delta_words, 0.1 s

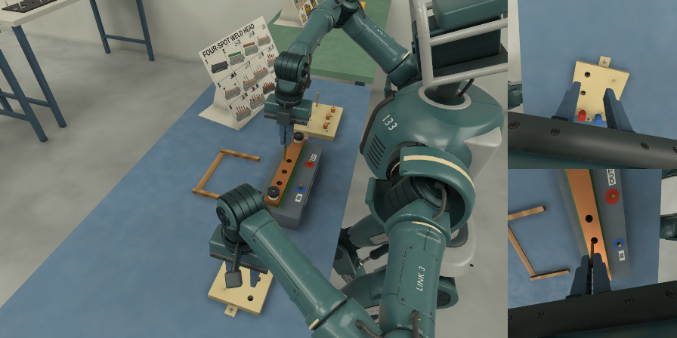R 83 552 718, 1 100 1, 94 0 -35, 5. L -24 615 352, 0 100 -1, -94 0 34, 35. Base. Camera 736, 0 68 74, 100 1 0

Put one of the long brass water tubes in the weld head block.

R left 16 down 8 near 42 tipaway 0 close 5 L right 0 tipaway 0 B500500500
